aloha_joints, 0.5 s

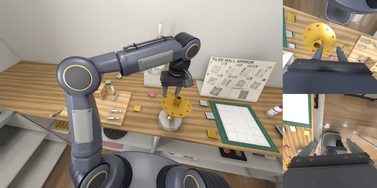R joints -3 -32 -27 88 -35 110 41, 117 -484 1192, 0 0 -100, -98 -21 0, 110. L joints -30 38 33 70 -28 96 -108, 383 -82 1134, -3 -1 -100, -18 98 0, 45. Torso joints 493. Base. Head 8 49. Camera 48 9 1504, 65 9 -75, 14 -99 0
[-0.520, 0.667, 0.570, 1.215, -0.485, 1.670, -1.882, 0.41, -0.052, -0.559, -0.464, 1.528, -0.608, 1.918, 0.722, 1.00, 0.493, 0.000, 0.000, 0.000, 0.141, 0.855]

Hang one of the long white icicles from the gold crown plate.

[-0.195, 0.415, 0.451, 1.648, -0.351, 1.366, -1.660, 0.41, -0.052, -0.559, -0.465, 1.527, -0.609, 1.917, 0.721, 1.00, 0.493, 0.000, 0.000, 0.000, 0.141, 0.855]
